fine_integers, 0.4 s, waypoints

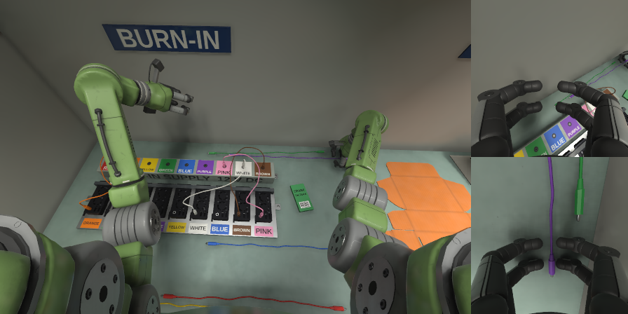R 593 -452 -2, 7 0 -100, 100 -2 7, 18, tips 18 -17 130, 18 17 131, -18 17 130, -18 -17 130. L 602 183 312, 64 -42 -64, -55 -84 0, 21, tips 18 18 131, 18 -18 130, -18 -18 130, -18 18 130. Base. Camera 105 1 712, 57 1 -82, 2 -100 0
59338,-45153,-185,22047,21624,775,1779,1813,-1654,13015,1842,1725,13050,-1842,1708,13046,-1842,-1683,13014,60232,18342,31202,25362,-7542,11896,2055,1824,1840,13054,1842,-1815,13011,-1842,-1850,13033,-1842,1786,13028,0,0,0

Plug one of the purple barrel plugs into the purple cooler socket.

59313,-45070,-404,22054,21633,776,495,1813,-1187,13026,1842,913,13054,-1842,908,13050,-1842,-905,13027,60236,18326,31215,25359,-7539,11895,2052,1845,1857,13057,1842,-1849,13022,-1842,-1843,13023,-1842,1814,13008,2,-7,-1
